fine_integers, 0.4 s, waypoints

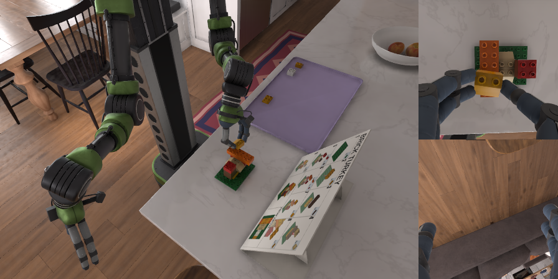R 387 -745 183, 27 -40 -88, 95 -6 32, 126, tips 0 -75 146, 12 74 147, -12 74 147. L 501 -204 137, 27 -3 -96, -9 -100 1, 26, tips 0 22 145, 12 -21 147, -12 -22 146. Base. Camera 827 -682 872, -43 45 -78, 78 63 -7
38685,-74480,18285,19897,17415,-805,12610,0,-7487,14558,1151,7371,14671,-1151,7371,14671,50126,-20435,13704,30913,-1332,4201,2623,0,2151,14464,1152,-2131,14652,-1151,-2233,14609,0,0,0

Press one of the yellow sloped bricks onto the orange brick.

38663,-74425,18330,19895,17416,-805,12610,0,-7483,14560,1151,7360,14675,-1152,7360,14675,50103,-20811,12311,31129,160,4160,1151,0,1252,14164,1152,-1130,14352,-1151,-1428,14404,-7,7,0
